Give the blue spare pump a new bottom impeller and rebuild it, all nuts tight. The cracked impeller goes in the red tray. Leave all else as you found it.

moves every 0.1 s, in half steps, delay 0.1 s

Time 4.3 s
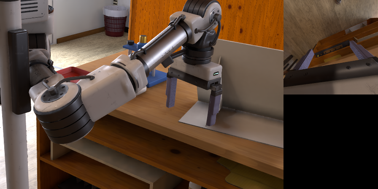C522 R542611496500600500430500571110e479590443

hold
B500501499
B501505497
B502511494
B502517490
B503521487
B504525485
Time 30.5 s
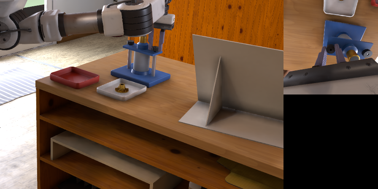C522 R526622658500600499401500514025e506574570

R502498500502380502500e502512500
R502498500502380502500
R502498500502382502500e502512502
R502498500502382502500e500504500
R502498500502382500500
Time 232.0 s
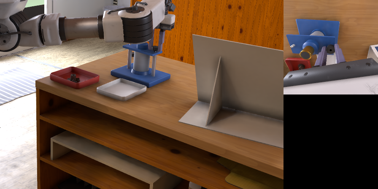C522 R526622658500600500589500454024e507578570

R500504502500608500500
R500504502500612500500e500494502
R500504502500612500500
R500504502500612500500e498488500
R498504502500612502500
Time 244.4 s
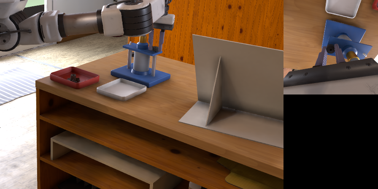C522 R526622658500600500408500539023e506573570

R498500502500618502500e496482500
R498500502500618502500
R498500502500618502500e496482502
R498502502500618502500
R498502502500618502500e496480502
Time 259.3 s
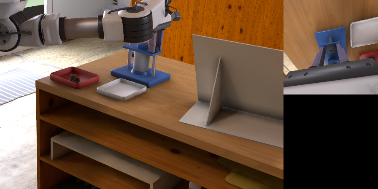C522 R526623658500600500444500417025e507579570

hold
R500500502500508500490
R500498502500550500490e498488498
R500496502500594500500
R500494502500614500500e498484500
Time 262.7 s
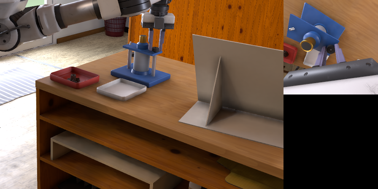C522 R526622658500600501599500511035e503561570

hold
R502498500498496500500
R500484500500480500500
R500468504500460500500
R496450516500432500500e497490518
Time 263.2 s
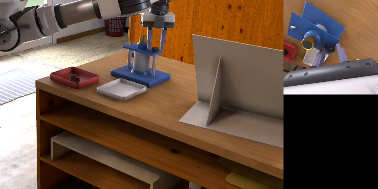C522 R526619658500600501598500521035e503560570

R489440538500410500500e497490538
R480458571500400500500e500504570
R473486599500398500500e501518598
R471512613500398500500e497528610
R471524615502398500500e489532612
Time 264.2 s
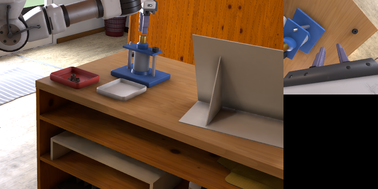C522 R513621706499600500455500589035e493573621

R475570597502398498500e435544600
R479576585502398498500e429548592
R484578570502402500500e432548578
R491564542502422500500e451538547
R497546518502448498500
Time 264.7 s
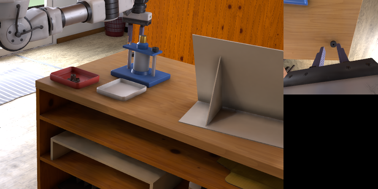C522 R506640728499600499401499517035e476585644

R502524506502474498500
hold
hold
R500500500500500500500
hold
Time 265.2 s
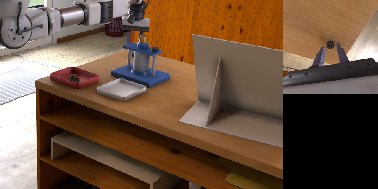C522 R506644729500600500400500499035e475587645

R500508500
R502520502
R502530502
R500532500
R500524500500500500478
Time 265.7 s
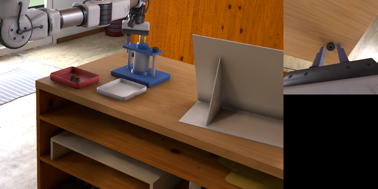C522 R506649730500600500400500499035e474589645

R502512500
R500504500
R500502500
hold
hold
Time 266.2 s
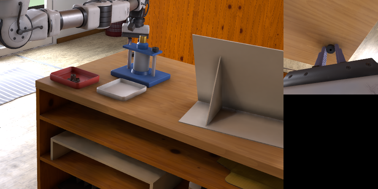C522 R506652730500600500400500499024e474591645

hold
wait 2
R500492500500480500500
R500482498502458500500
R500468488502432500500
R499456476500410500500
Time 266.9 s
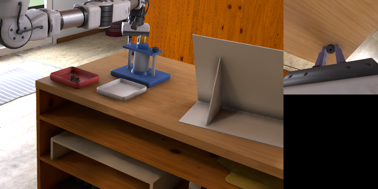C522 R506648729500600500405500469024e477589643

R497448458500400500500
R496446442500398500500e566462424
R498444432502398500500
R498446428500398502500
R496450428500398502500
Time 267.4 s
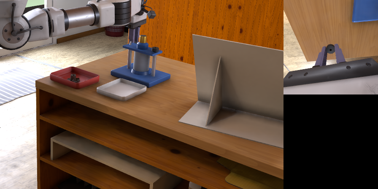C522 R506633713500600501471501404024e493582624

R496452428500400500500e538474429
R496452426500400500500e534472427
R496454426500398500500e528478431
R496456426500398500500e524484431
R496460424498398502500e520488433
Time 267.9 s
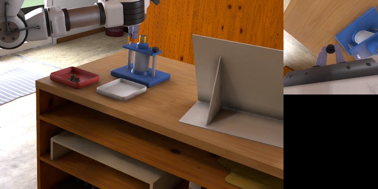C522 R504621694501600501562500421024e502576603

R496460424498398502500e518490435
R496466428500402500500e516498436
R498480438500422500500e512502444
R497494452498448502500e507504456
R499506474498474502500
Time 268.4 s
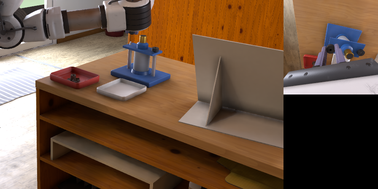C522 R504614676500600500599500487024e506575587

R500510490
R500508498500498500500
hold
hold
R498514500
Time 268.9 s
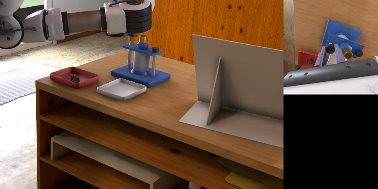C522 R504615675500600500600500492024e506576586

R498526500
R500528500
R500522500
R500512500
hold
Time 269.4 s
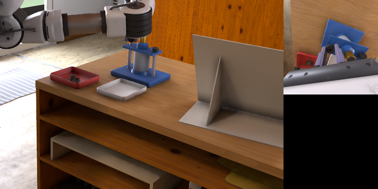C522 R503621674500600500600500491024e507580585

hold
hold
R500506502
R500512502500508500500
R500510502500548500500e500498498
R502504502500588500500e500492498
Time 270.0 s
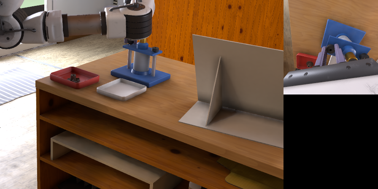C522 R503622674500600500597500477023e507580585

R500504500500608500500e500492496
R500504500500612500500e498488498
R500504500500612502500
R500504500500612502500e500494498
R500504500498612500500
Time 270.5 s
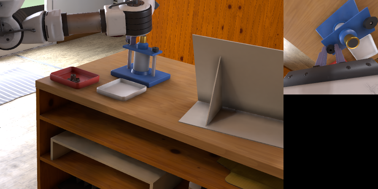C522 R503622674500600500540500408023e507578585

R500504500498612500500e498486500
R500504500500610502500
R500504500500610502500e498486498
R500504500498612500500
R500504500498612500500e498488500
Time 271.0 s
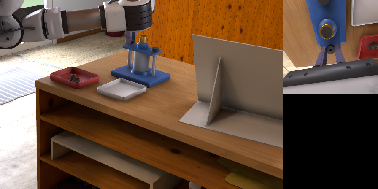C522 R503622674500600501433501426023e506573584

R500504500498610502500e496482500
R500504500498610502500
R500504500498612502500
R500504500498612502500e498486500
R500504500498612502500
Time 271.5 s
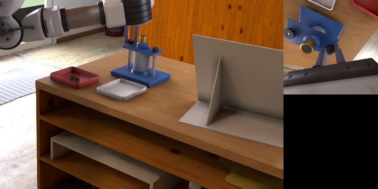C522 R503622674500600501402500521023e505569584

R500504500498610502500e494476502
R500502500498610502500
R500502500498612502500
R500502500498612500500e494478500
R500502500500610500500
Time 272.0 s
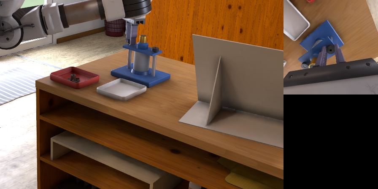C522 R503622674500600500470500595023e504563584

R500502500500610500500e492474500
R500502500498610500500
R500502500498610500500e500500502
R500502500498610500500
R500502500498612500500
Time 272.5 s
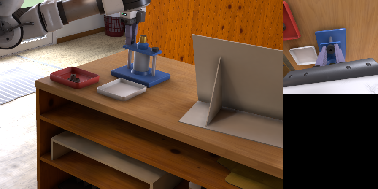C522 R503622674500600501567499574023e503560584

R500502500498604500512
R500502500498566502500
R500502500498524502500
hold
R500502500500500500500
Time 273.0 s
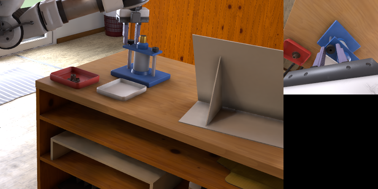C522 R504622675500600500595500532035e502558584

R500500500500500500500
Re498494502
hold
hold
R500500500500450500500
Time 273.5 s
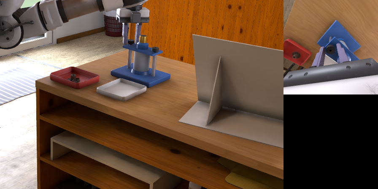C522 R503623675500600500595500532035e502557584

R500500500500402500500e508522498
R500500500502384500500
R500498500502382500500e508526498
R500500500500382500500e506522500
R500500500500382500500
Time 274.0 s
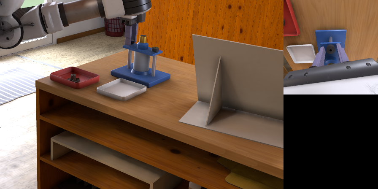C522 R504622674500600500521500598035e504564584

R500500500502382500500e506522500
R500500500502382500500
R500500500500382500500e504518502
R500500500500382500500
R500500500500382500500e502514502
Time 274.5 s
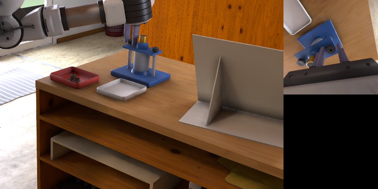C522 R503622674500600500422500562035e506570584

R500500500500382500500
R500500500500382500500e502514502
R500500502502382500500
R500500500502382500500e502512500
R500500500500382500500
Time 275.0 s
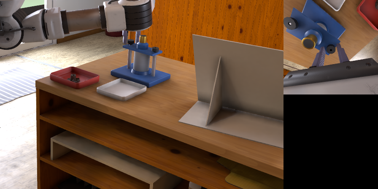C522 R503622675500600500406500467035e506574584

R500500500500382498500e502512502
R500500500502382500500
R500500500502382500500e502512500
R500500500500390500477
R500500500500430500500
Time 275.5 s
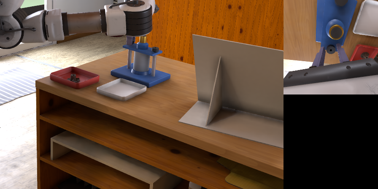C522 R503622675500600500497500400035e507578585

hold
hold
hold
hold
R500500500500508500490
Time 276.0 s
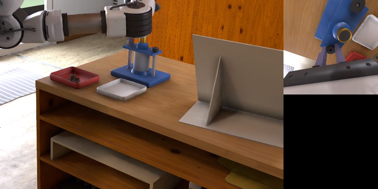C522 R503622674500600500507500400024e507579585

R500500500500548500490e498486498
R500500500500594500500
R500500500498614500500
R500500500498618500500e498484500
R500500502498618500500
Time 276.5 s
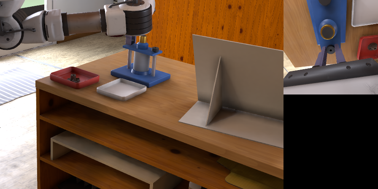C522 R503622674500600501433500426024e506576584

R500500502498618500500e498484500
R500500502498618500500
R500500502498618500500e496480500
R500500502500618500500
R500500502500618500500e498486498
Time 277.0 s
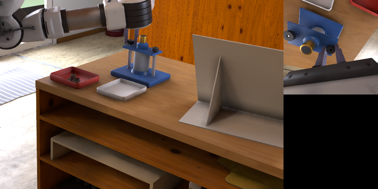C522 R503622674500600500404500527024e506572584

R500500502500618500500e496478500
R500500502500618500500
R502500502498618500500e496484500
R502500502498618500500e494476500
R502500500498620500500
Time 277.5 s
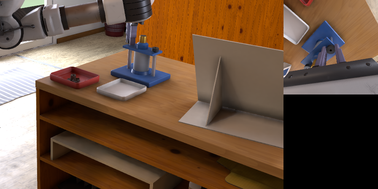C522 R503622674500600500482500598024e505566584

R502500500498620500500e494476500
R502500500498618500500
R500500500498618500500e492474502
R500500500498618500500
R500500500498610500511e490472504
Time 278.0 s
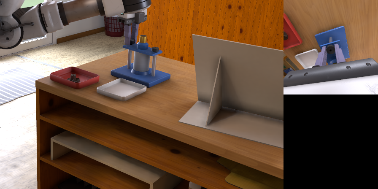C522 R503622675500600501580499559024e503560583

R500500500498568502500
hold
hold
hold
hold
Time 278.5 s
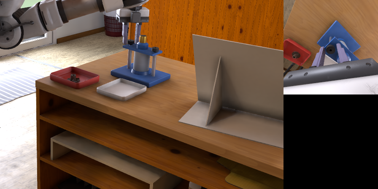C522 R503622675500600501594500533035e502558584

hold
hold
R500500500500450500500
R500500500500400500500e508522498
R500502500502384500500
R500500500502382500500e506520498
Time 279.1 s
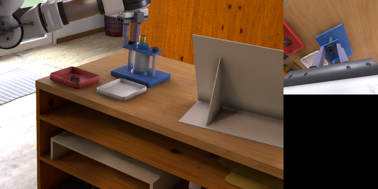C522 R503622675500600500560500580035e504562584

R500500500500382500500
R502500500500382500500e506522500
R500500500502382500500
R500500500502382500500e504518500
R500500500500382500500
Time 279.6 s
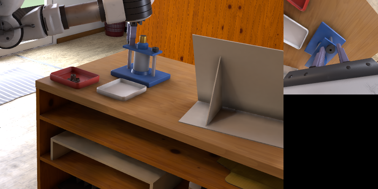C522 R503622675500600501455499589035e505568584

R500500500500382500500e504520502
R500500500502382500500
R500500500502382500500e504518500
R500500500500382500500
R500500500500382498500e502512504
